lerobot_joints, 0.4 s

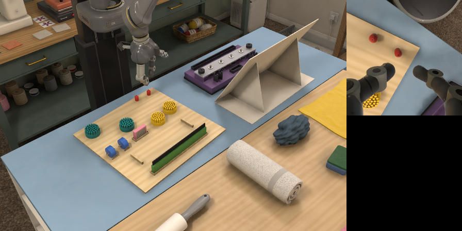R joints -52 57 -73 131 -87 -78 8, 429 -31 959, -8 12 -99, -58 80 15, 27, tips 0 -27 176, 30 125 157, 0 24 178, -30 125 157. Torso joints 848. Base. Camera 1562 -632 1808, -65 41 -64, 56 83 -4
{"j1.pos": -52.1, "j2.pos": 57.3, "j3.pos": -73.4, "j4.pos": 130.9, "j5.pos": -87.4, "j6.pos": -77.7, "j7.pos": 8.2, "grip.pos": 18, "thumb_x.pos": 0.0, "thumb_y.pos": -26.6, "thumb_z.pos": 176.0, "index_x.pos": 30.3, "index_y.pos": 124.5, "index_z.pos": 157.0, "middle_x.pos": 0.0, "middle_y.pos": 23.8, "middle_z.pos": 177.7, "ring_x.pos": -30.3, "ring_y.pos": 124.6, "ring_z.pos": 156.9, "t1.pos": 847.9, "forward.pos": 0.0, "left.pos": 0.0, "turn_left.pos": 0.0}

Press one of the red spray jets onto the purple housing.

{"j1.pos": -50.1, "j2.pos": 58.9, "j3.pos": -71.0, "j4.pos": 130.8, "j5.pos": -85.6, "j6.pos": -76.2, "j7.pos": 6.1, "grip.pos": 18, "thumb_x.pos": 0.0, "thumb_y.pos": -27.0, "thumb_z.pos": 175.2, "index_x.pos": 30.3, "index_y.pos": 125.2, "index_z.pos": 156.2, "middle_x.pos": 0.0, "middle_y.pos": 24.3, "middle_z.pos": 177.8, "ring_x.pos": -30.3, "ring_y.pos": 125.6, "ring_z.pos": 156.7, "t1.pos": 848.0, "forward.pos": 0.1, "left.pos": 0.0, "turn_left.pos": 0.0}
